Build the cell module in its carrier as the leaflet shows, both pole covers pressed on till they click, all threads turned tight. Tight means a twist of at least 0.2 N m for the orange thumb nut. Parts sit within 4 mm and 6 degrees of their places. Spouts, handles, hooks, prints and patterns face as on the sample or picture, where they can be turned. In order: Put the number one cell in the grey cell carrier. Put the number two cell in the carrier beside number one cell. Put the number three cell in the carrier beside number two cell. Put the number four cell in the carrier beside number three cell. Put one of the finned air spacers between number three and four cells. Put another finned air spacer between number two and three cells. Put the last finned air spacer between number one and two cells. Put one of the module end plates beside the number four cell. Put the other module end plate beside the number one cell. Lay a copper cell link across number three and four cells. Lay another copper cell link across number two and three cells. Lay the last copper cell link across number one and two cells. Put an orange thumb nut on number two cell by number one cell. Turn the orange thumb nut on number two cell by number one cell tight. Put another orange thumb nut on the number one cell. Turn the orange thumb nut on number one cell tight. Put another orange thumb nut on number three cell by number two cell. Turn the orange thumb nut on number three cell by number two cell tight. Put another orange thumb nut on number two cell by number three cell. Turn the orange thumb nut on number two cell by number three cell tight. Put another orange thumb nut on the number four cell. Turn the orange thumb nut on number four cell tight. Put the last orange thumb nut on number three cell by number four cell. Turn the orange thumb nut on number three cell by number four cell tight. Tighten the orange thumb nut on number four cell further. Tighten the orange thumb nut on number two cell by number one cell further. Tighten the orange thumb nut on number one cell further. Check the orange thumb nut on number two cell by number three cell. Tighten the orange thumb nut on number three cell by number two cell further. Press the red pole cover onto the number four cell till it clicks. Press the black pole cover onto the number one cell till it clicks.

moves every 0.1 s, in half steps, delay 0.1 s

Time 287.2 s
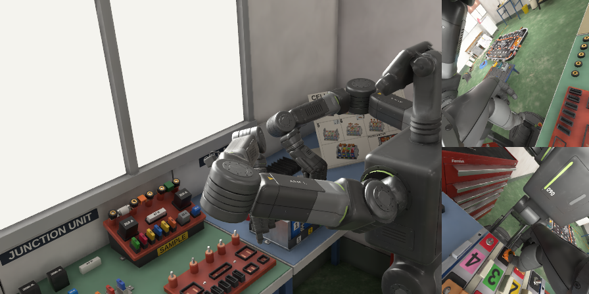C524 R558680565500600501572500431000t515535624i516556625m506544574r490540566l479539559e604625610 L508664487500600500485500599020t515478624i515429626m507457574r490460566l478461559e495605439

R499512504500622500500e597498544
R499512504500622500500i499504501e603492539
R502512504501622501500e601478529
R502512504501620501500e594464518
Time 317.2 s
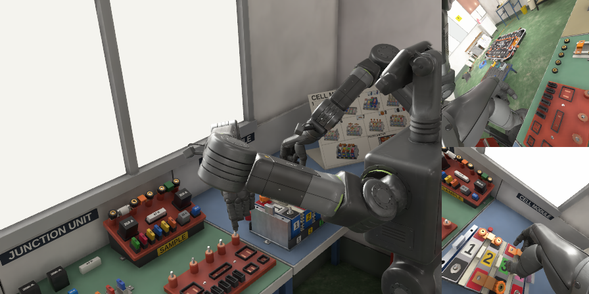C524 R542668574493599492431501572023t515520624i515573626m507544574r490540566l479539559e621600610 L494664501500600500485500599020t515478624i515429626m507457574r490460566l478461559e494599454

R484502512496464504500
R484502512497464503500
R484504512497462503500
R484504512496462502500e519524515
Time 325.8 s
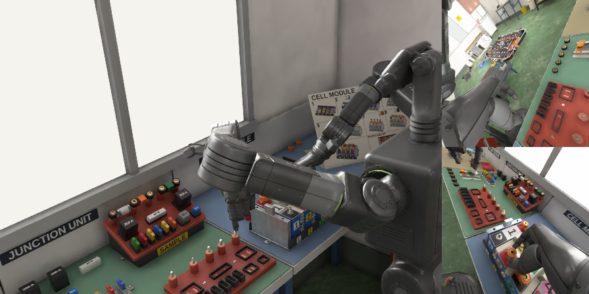C524 R547682556495597474402501519011t515528624i515563625m507545563r490542556l478542551e628616618 L495664502500600500485500599020t515478624i515429626m507457574r490460566l478461559e494599454

R503498500
hold
Rt500509498i502491498r500501499
R503498500500508500500t499506499i501494499m500500501r500501500l500500501
R504498498500522500500m500499502r500500501l501499502e487498496
R504498498501534501500r500500502
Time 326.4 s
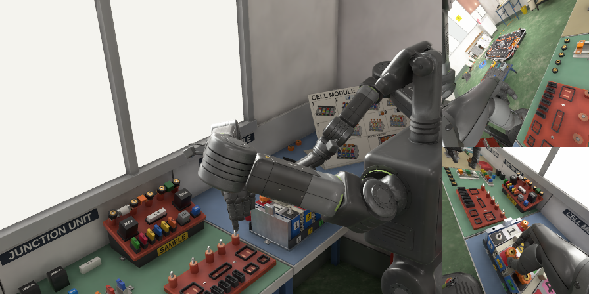C524 R547682556495597475403501523012t515528625i516563626m507545563r490543556l478542551e628616618 L495664502500600500485500599020t515478624i515429626m507457574r490460566l478461559e494599454

R504498498501538501500
R506498500499540501500
R506498500500540500500t503507498m500500501e465496488
R504498498500538500500
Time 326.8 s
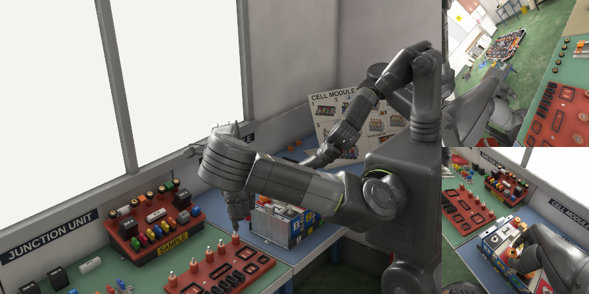C524 R547682556487596477412500548011t513528624i515564626m507544565r490543558l479541553e623617617 L495664501500600500485500599020t515478624i515429626m507457574r490460566l478461559e494598454

R504498498500538500500
R504498498500538500500i501493498r500499501
R504498498500540500500t503509498i501492497r500499500e452492473
R503498497500540500500t504510498i501491497m500500499r500500499l500500499
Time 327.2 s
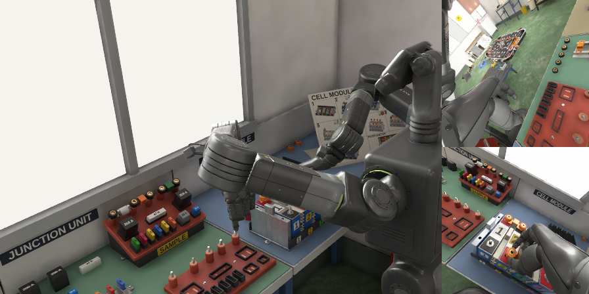C524 R548682556482597481428500569011t513528624i516563626m507544566r490542558l479541553e615616614 L495664502500600500485500599020t515478624i515429626m507457574r490460566l478461559e494599454

R503498497500538500500t504511497i501490497m500501498r500501498
R503498497500538500500t504513497i501489497l500501499
R503498497500538500500t504514497i502487497
R503498497501540499500m500500499r500501499
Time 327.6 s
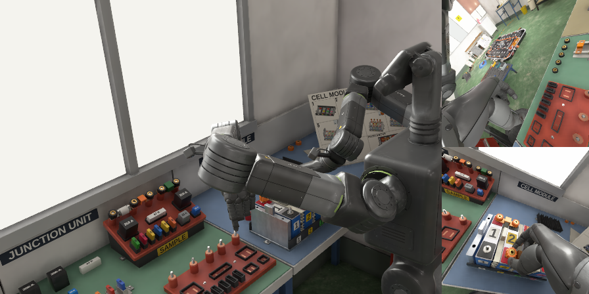C524 R548683556477596486449500586011t514528624i515563625m507545564r490542557l478542551e607615609 L495664502500600500485500599020t515478624i515429626m507457574r490460566l478461559e494599454

R503498497501540499500
R503498497500540500500e460498470
R501498499500538500500
R501498499500530500500
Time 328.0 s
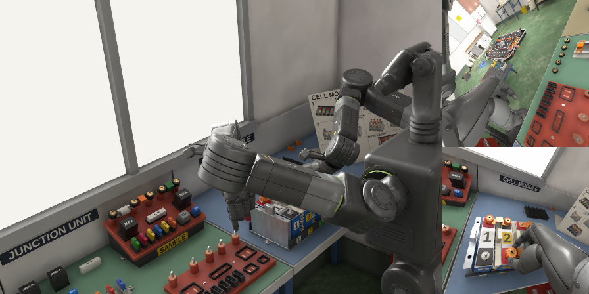C524 R548682556475597493474500597010t513529624i515563626m507545563r490543556l478542551e598616603 L494664501500600500485500599020t515478624i515429626m507457574r490460566l478461559e494599454

R501498499500518500500
hold
R501496501t506513496
hold
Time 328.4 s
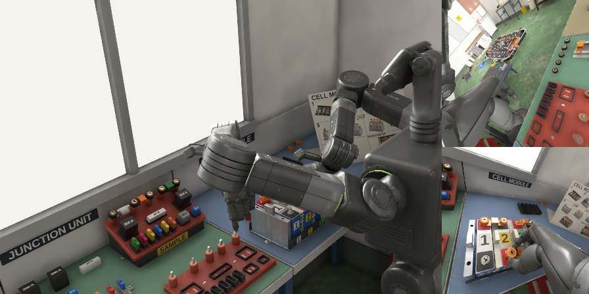C524 R548682555474597497485500599010t513528624i515563626m507545563r490543556l478542551e594616600 L494664501500600500485500599020t515478624i515429626m507457574r490460566l478461559e494598454

hold
Rt502507498i501494498
Rt499500500i500501500
hold
Rt500499500i500502500
R503498500t501499500i500502500
Rt501498500i500503500
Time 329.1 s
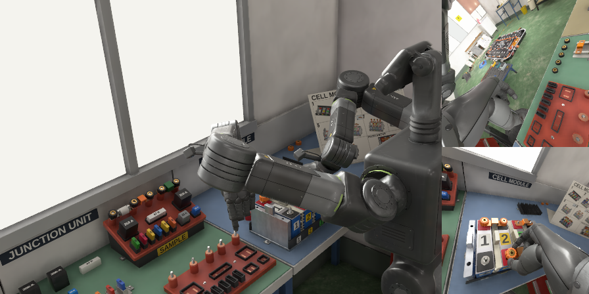C524 R548682556474597496485500599014t513526624i515565626m507545563r490543556l478542551e595616600 L494664501500600500485500599020t515478624i515429626m507457574r490460566l478461559e494598454

Rt501495500i499506500m500499504r500498503l501498502
Rt501496500m499499506r500499503l500499503
Rt501499500i500503499m499500506r500498506l501497504
Rt501502500i500500499m500500503r500499504l500499505
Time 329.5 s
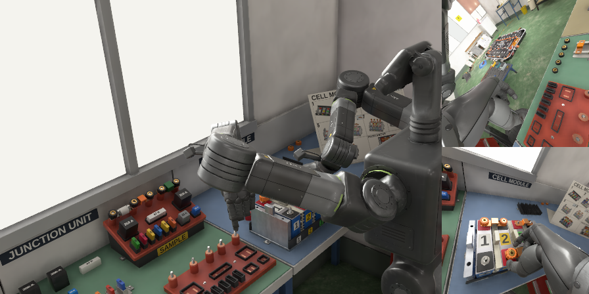C524 R548682556474597496485500599021t514521624i515570626m506544568r490542559l478540554e595616600 L494664502500600500485500599020t515478624i515429626m507457574r490460566l478461559e494598454

R500494500501500493500m500500502r500500504
R497488497503500479500m500500502r500500502l500501503e489480485
R494482497505500467500m500500502r500500502l501500502e483460468
R493480496507500463500m500500502r500500502e481446459
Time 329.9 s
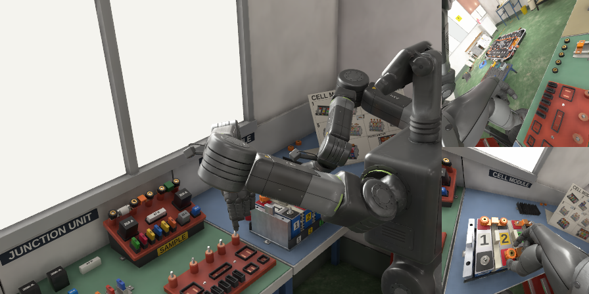C524 R548681556483599498485500599018t515524624i515570625m506544571r490541564l478540558e594615599 L495664502500600500485500599020t515478624i515429626m507457574r490460566l478461559e494598454

R494482497504500471500m500500502r500500502e485456463
R500488497501500484500m500500502r500499501
R504496501m500500502
R504498501500500500500
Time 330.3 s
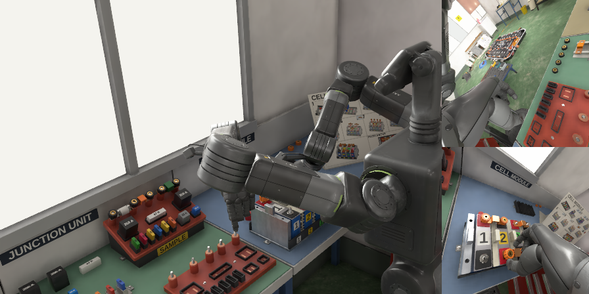C524 R547678555500600500485500599018t515524624i515570625m506544573r490540566l479539559e591607593 L494664501500600500485500599020t515478624i515429626m507457574r490460566l478461559e494599454

hold
R503500500501492501500t500503500i500498500
R501498501500458500500t500508500i500493500
R501498501500418500500t500511500i501489500
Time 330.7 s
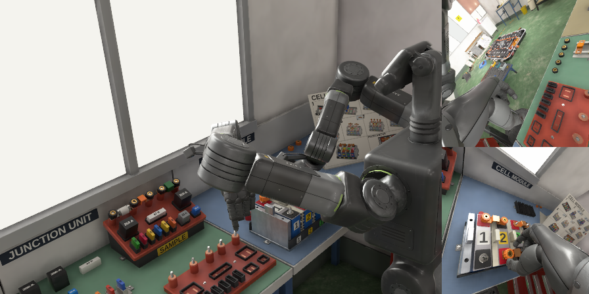C524 R547679555500600500481500598016t515525624i515569625m507543574r490540566l479539559e591607593 L494664502500600500485500599020t515478624i515429626m507457574r490460566l478461559e494598454

R504498501499394501500t500501500i500498500e568494556
R506498500499388501500t501506499i501495499m500500499r500500499l500500499
R504496501499390501500t500503500i500497500m500500501r500500501l500500501
R503498500499390501500t500503499i500497499m499500500r499500500l500500501e595522564
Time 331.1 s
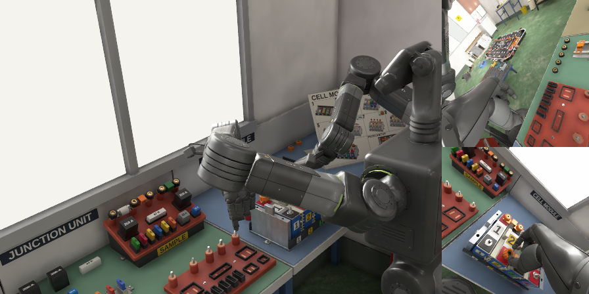C524 R547679555501600500421500562004t515533624i516561625m507544573r490540565l479539559e603606603 L495664502500600500485500599020t515478624i515429626m507457574r490460566l478461559e494598454

R503498500499392501500t501506498i501494498m500500498r500501498l500500499
R503498500499396501500t500499500i500500501m500500501r500501500l500500499e580512537
R501498501499406501500t500502500i500499500m500500501r501500500
R501498501499416501500t500506499i500495499m500500498r500500498l500500498e540498512
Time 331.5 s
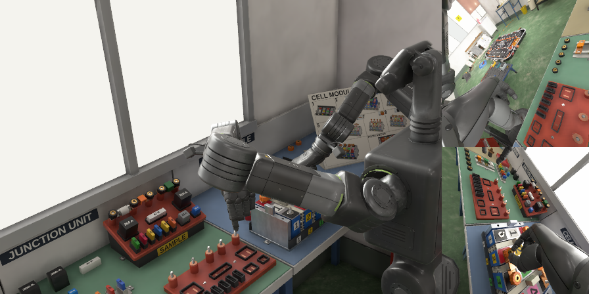C524 R547679555501600500400501493000t516536623i516558625m506543574r490541565l479539559e621610614 L495664502500600500485500599020t515478624i515429626m507457574r490460566l478461559e494598454

R500498500499424501500t500498500i500501500m500500501r500500501l500500501
R500496500499428501500t500501500i500498500m500500499r499500500l501500500e512540516
R500496500499428501500t499496502i499504502m500500502r500500502l501500502e498586523
R501500501500426500500t500501500i499500500m500500501l500500501e485610519
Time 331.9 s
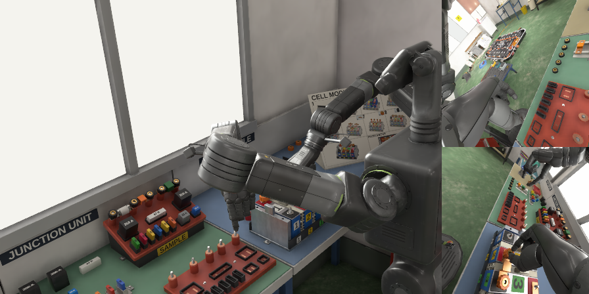C524 R547678555500600500417500444000t515537623i516556624m506544573r490541565l479539559e626612617 L495664501500600500485500599020t515478624i515429626m507457574r490460566l478461559e494599454

R503500503500416500500t500498501i500502501m500500501e469616507
R503500500500400500500
R503498500499392501500
R503498497499388501500
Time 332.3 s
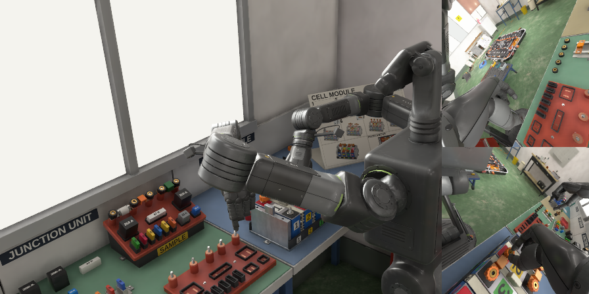C524 R547679555501600500464500407001t515535625i516558626m506543574r490541566l478539560e621634619 L495664502500600500485500599020t515478624i515429626m507457574r490460566l478461559e494599454

R503498497500390500500
R503498497501388501500e411496449
R503498500501388501500e415482445
R503498500501390501500e420470442
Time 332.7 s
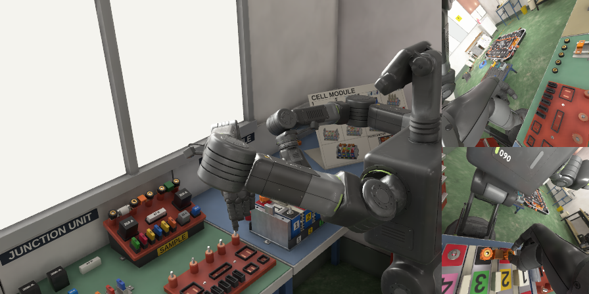C524 R547678555500600499539499408001t515535625i516559626m506543574r490541566l478539560e604638611 L494664502500600500485500599020t515478624i515429626m507457574r490460566l478461559e494599454

R503500500501390501500e427456440
R503498500501392501500e439426439
R503498503503424500500e462434455
R503498503501466499500
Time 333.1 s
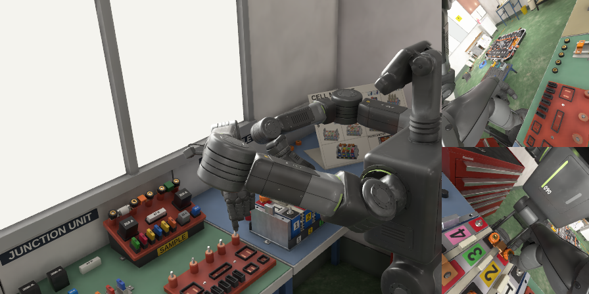C524 R547679555500600500591500459001t515535625i516559626m506543574r490541566l478539560e590629599 L494664502500600500485500599020t515478624i515429626m507457574r490460566l478461559e494598454

R503500503500492500500
hold
R503498500
R501500499 Le501510496
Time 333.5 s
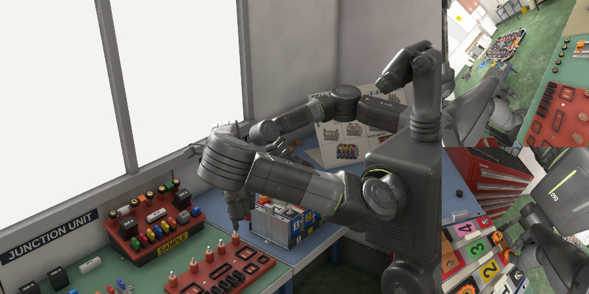C524 R547679555501600500594499466001t515535625i516559626m506543574r490541566l478539560e588626597 L495664502500600500485500599020t515478624i515429626m507457574r490460566l478461559e494598454

R503510497
R504516498501518501500
R501510501501560501500e530504530
R501512501501598501500e552506550
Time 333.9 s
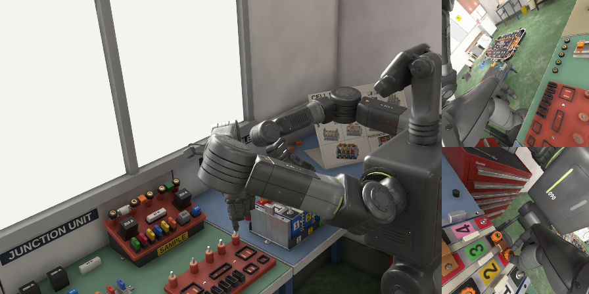C524 R547680555500600500591500459000t515535625i516557625m506543574r490541566l478539560e588627597 L495664501500600500485500599020t515478624i515429626m507457574r490460566l478461559e494599454

R500510503501618501500i499502500e571502561
R500510503501622501500e583502564
R499510504500622500500e589494559
R502510504500622500500e598478553
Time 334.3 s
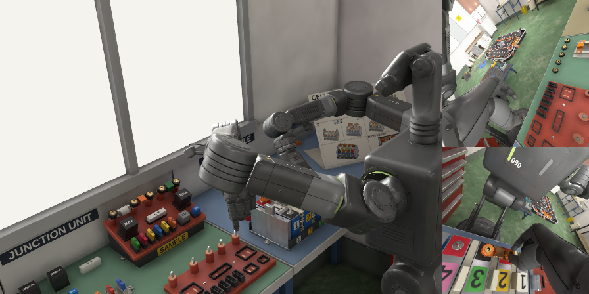C524 R547680555501600501535500406000t515535625i516558625m506544574r490541566l478539560e601627608 L495664501500600500485500599020t515478624i515429626m507457574r490460566l478461559e494599454

R502510504501622501500e591462539
R502510504501618501500i499502501e585442525
R502510504500602500500e563432508
R503510506500592500500e542416489
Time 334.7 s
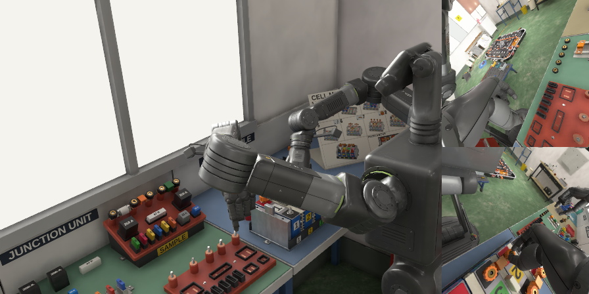C524 R547680554501600501457501410001t515535625i516558625m506544575r490541566l478539560e618619616 L495664501500600500485500599020t515478624i515429626m507457574r490460566l478461559e494599454

R503510506500576500500e521404471
R504510504500556500500e506406460
R504510504500540500500e495418455
R503510506501534499500e488426451
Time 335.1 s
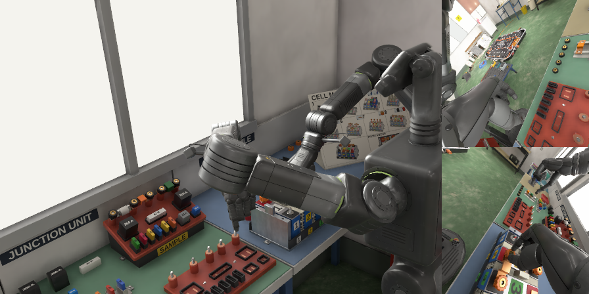C524 R547680554500600500421500439000t515535625i516558625m506544574r490541566l478539560e624601611 L495664501500600500485500599020t515478624i515429626m507457574r490460566l478461559e494599454

R503510506501532499500e480422439
R504510504501532499500
R504510504500532497500i499503501e471420415
R507510504501530496500
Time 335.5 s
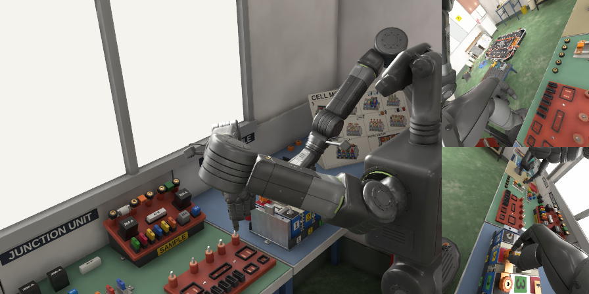C524 R547680555499600500410499457000t515535625i516558625m506544574r490541566l478539560e622585600 L495664501500600500485500599020t515478624i515429626m507457574r490460566l478461559e494599454

R507510504500538494500e493502499
R506510505501552496500e498542541
R505510507499564499500i499503501e491550546
R503508506500568500500i500501501e474530514
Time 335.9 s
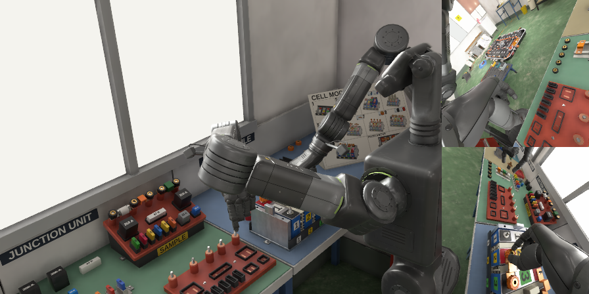C524 R547680554501600500401501485001t515535625i516559626m506544574r490541566l478539560e620582596 L495664501500600500485500599020t515478624i515429626m507457574r490460566l478461559e494599454

R502508504501586499500e451514486
R501510501501604499500e427530483
R503508503501618499500i499502500e412536475
R506508503500622497500e405526453
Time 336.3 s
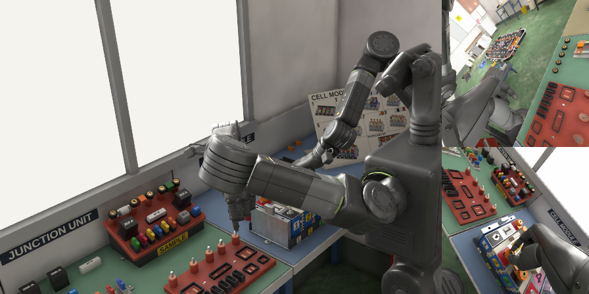C524 R547680555500600500411500545001t515535625i516558626m506544574r490541566l478539560e613587596 L495664501500600500485500599020t515478624i515429626m507457574r490460566l478461559e494599454

R506508503500622497500t500500499
R506508503501620499500e417544458
R506508500501620499500i499503500e419596492
R506506500499616499500e430628515
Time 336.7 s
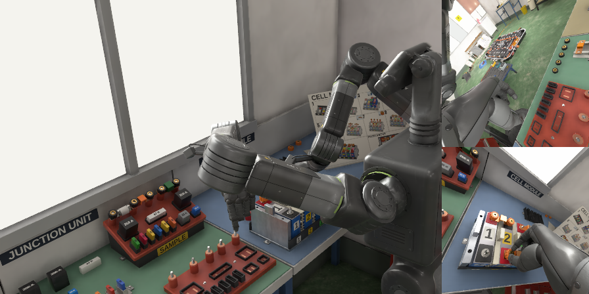C524 R547680555499600500473500596001t515535624i516558626m506544574r490541566l478539560e596592587 L495664501500600500485500599020t515478624i515429626m507457574r490460566l478461559e494599454

R507500501499580499500e456602516
R507492501500530497500e484552512
R506490500499470499500t500499500e509506514
R503492500500422500500t501504499i501495498m500500499r500500499l501500499e533478527
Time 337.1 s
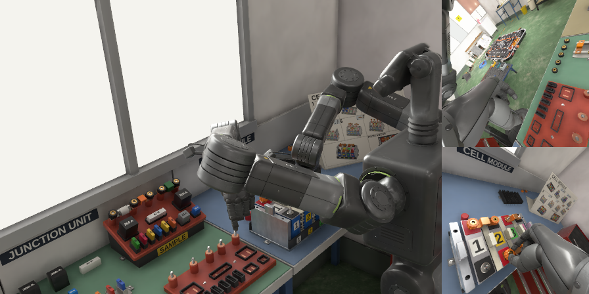C524 R547679555500600500515500599002t515535624i516560626m506544575r490541566l478539560e587610590 L494664502500600500485500599020t515478624i515429626m507457574r490460566l478461559e494599454

R503496500499396501500t501509498i502489497m500500497r500500497l501500497e550474540
R503496500499388501500t501511497i502488496
R504498501500388500500m500500497r500500497l501500497e572514570
R503498503500388500500t499495502i499506502m500500502r500500502l500500502
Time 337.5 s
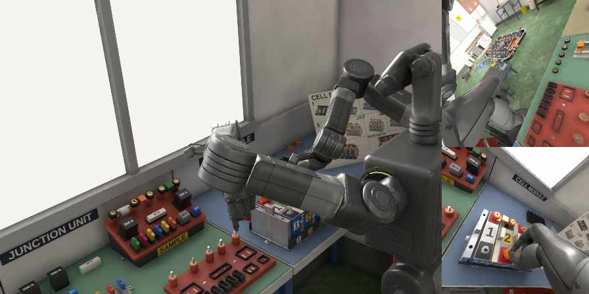C524 R547679555501600499447501585000t516541622i517552623m506544572r490540563l479539557e596607598 L495664501500600500485500599020t515478624i515429626m507457574r490460566l478461559e494599454

R501498501499390501500r500500502l500500502
R503498500499390501500e595526562
R503498500499394501500r500500501l500500501
R503498500499398501500t500499500
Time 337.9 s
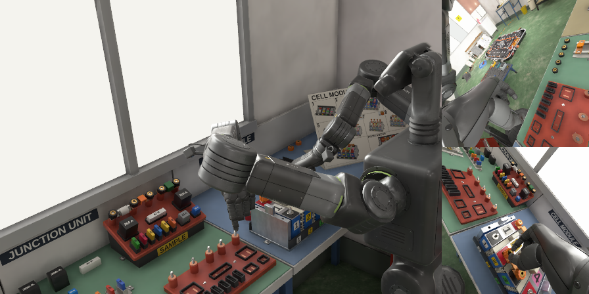C524 R547679555501600500403501524000t515536624i516558625m506544574r490540565l479539559e613612612 L495664502500600500485500599020t515478624i515429626m507457574r490460566l478461559e494599454

R501498501499406501500e558516525
R501498501499414501500
R501498501497422500500
R500500500497424500500e504548514
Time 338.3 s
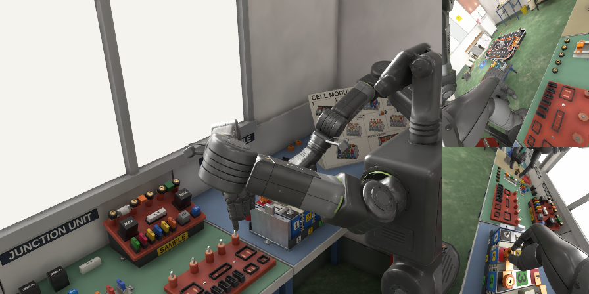C524 R547679555501600501407501462000t515536624i516558625m506544574r490540566l479539559e625615617 L495664502500600500485500599020t515478624i515429626m507457574r490460566l478461559e494599454

R500498500499422501500e492584515
R501500501500418500500e476604508
R504500501500408500500
R503500500500396500500
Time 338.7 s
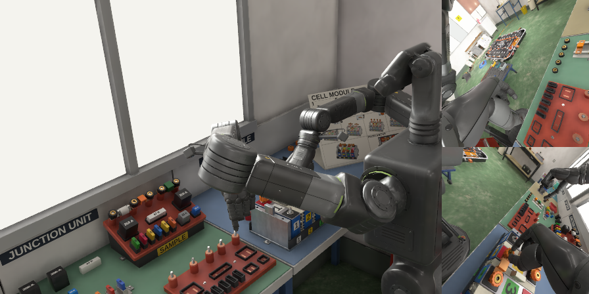C524 R547679555501600500440501420000t515535624i516558625m506544574r490540566l479539559e624630620 L495664502500600500485500599020t515478624i515429626m507457574r490460566l478461559e494599454

R501498499499388501500
R501498499499386501500
R501498499499386501500
R504498498501388501500e411500447
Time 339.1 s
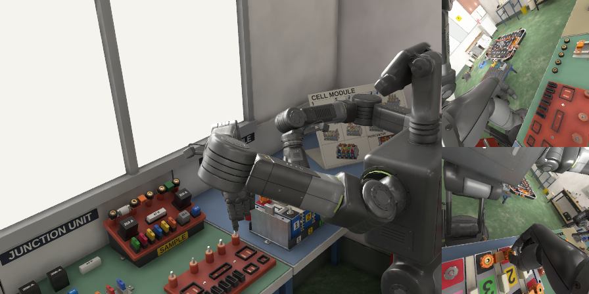C524 R547679555501600500513499401000t515535624i516558625m506544574r490540566l479539559e610639614 L494664502500600500485500599020t515478624i515429626m507457574r490460566l478461559e494599454

R504498498501388501500e416478444
R503498500501388501500e428444443
R501498501501386501500e434420438
R501498501501392501500e443408435
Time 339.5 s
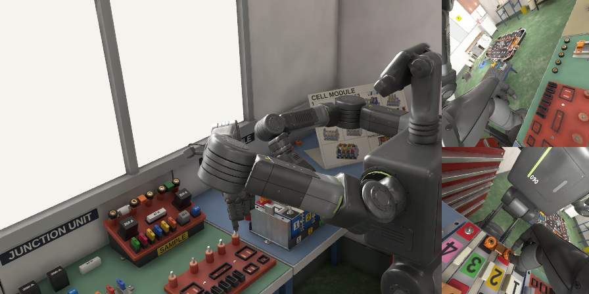C524 R547679555500600499579499438000t515535624i516558625m506544574r490540566l479539559e594636604 L494664502500600500485500599020t515478624i515429626m507457574r490460566l478461559e494599454

R503498500500428500500e469434456
R504498501500468500500
hold
hold
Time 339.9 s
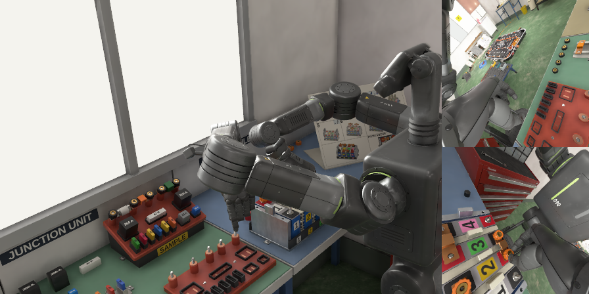C524 R547679555500600500597500476000t515535624i516558625m506544574r490540566l479539559e587623595 L494664501500600500485500599020t515478624i515429626m507457574r490460566l478461559e494599454

hold
R501508499
R501516499501508501500
R501514499501542501500
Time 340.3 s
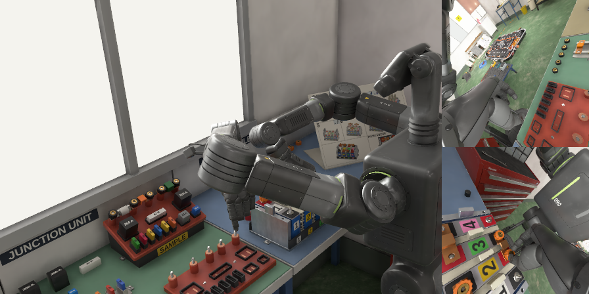C524 R547680555500600500597499476000t515535624i516558625m506544574r490540566l479539559e587623595 L494664502500600500485500599020t515478624i515429626m507457574r490460566l478461559e494599454

R503510500501582501500e537506539
R501510501500606500500e557502554
R500510503500612500500i499502501e568500559
R499510501500614500500i499503501e578496560
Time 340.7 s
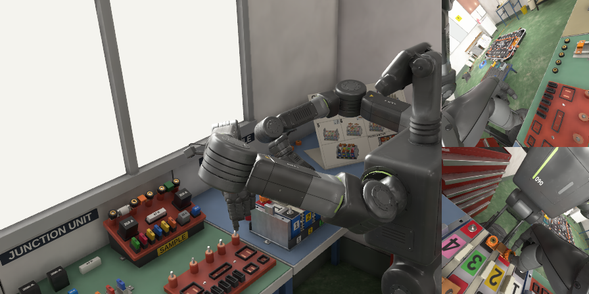C524 R548680555501600500570500429001t514535625i516557625m506544574r490540566l479539559e593624601 L495664501500600500485500599020t515478624i515429626m507457574r490460566l478461559e494599454

R499510501501614501500e581490554
R500510503501614501500i499503501e588482549
R500510506501612501500e587466538
R500510506501612501500e581448524
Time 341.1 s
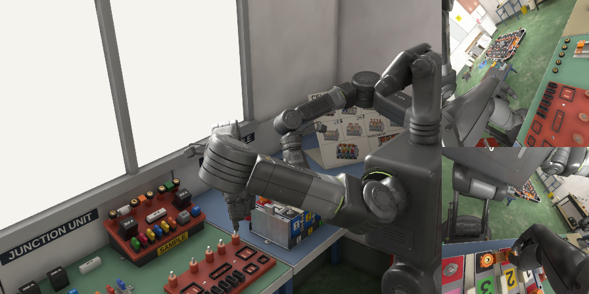C524 R547680555501600500500500400001t515535624i516557625m506544574r490540566l479539559e609621612 L495664501500600500485500599020t515478624i515429626m507457574r490460566l478461559e494599454

R502510504501610501500i499503501e567422504
R502510504499604501500e547396478
R502510504500596500500
R502506504500574500500
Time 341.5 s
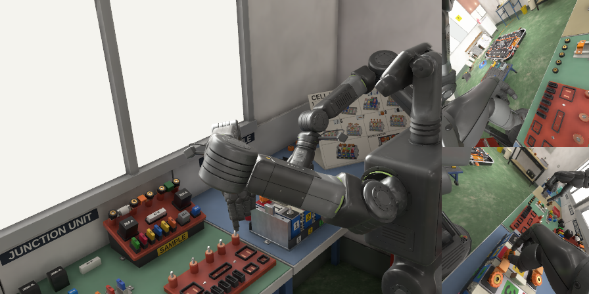C524 R547680555500600499434500425000t515535624i516558625m506544574r490540566l479539559e622606613 L495664501500600500485500599020t515478624i515429626m507457574r490460566l478461559e494599454

R504496504500540500500i499504502
R503492503500494500500
R502494504500452500500i499501500e505596561
R503496506500422500500i500498499
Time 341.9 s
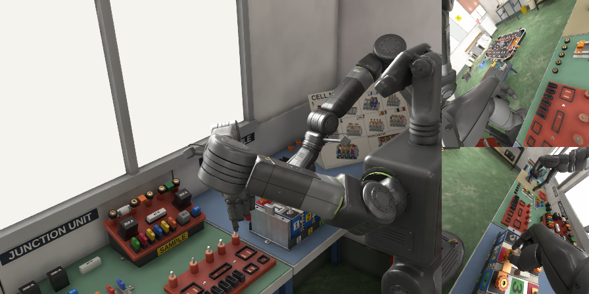C524 R547679554501600500422500437002t515535624i515562627m506544574r490540566l479539559e623592605 L494664501500600500485500599020t515478624i515429626m507457574r490460566l478461559e494599454

R502498504500404500500i500497499e470620543
R501498499500394500500i500498499
R501498496500390500500e427570491
R503498497500388500500
